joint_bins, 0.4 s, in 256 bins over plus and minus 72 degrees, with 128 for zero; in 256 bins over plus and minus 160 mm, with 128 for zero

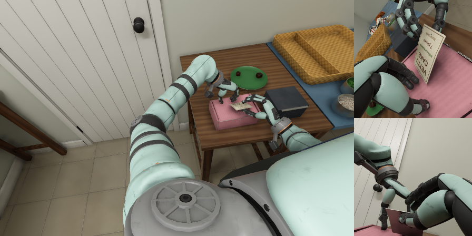R joints -16 16 -29 116 41 17 -17, 378 -88 117, 74 56 -36, 56 -22 80, 16, tips 12 25 105, 18 53 105, 3 54 105. L joints 58 17 -52 73 102 -78 -25, 457 -64 76, -2 -3 -100, 13 99 -3, 30, tips 13 -18 105, 17 -61 105, 3 -60 105. Torso joints 289. Base. Camera 50 226 614, 59 -11 -80, -30 -95 -9

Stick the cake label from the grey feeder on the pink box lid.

128 128 128 128 128 128 128 53 128 127 127 128 128 128 128 128 128 128 129 128 130 128 128 130 103 128 129 128 128 128 128 128 128 128 128 128 128 128
